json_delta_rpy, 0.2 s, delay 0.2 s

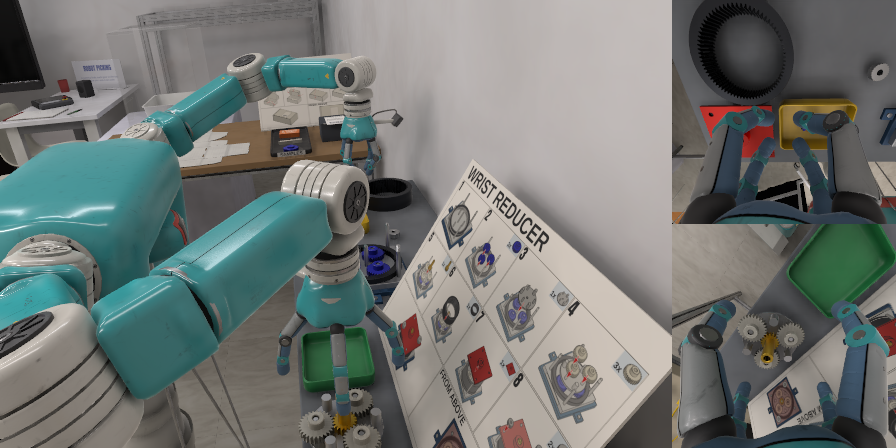R 392 -345 101, 0 1 -100, 100 -8 0, 121, tips 0 -68 123, 67 0 123, 0 67 123, -67 0 123. L 519 287 110, 0 0 -100, 69 -72 0, 31, tips 0 22 123, 22 0 123, 0 -22 123, -22 0 123. Base. Camera 363 -820 510, 7 90 -43, 99 -11 -8

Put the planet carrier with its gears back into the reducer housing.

{"right": {"position": {"x": 0.2, "y": -2.7, "z": 0.0}}}
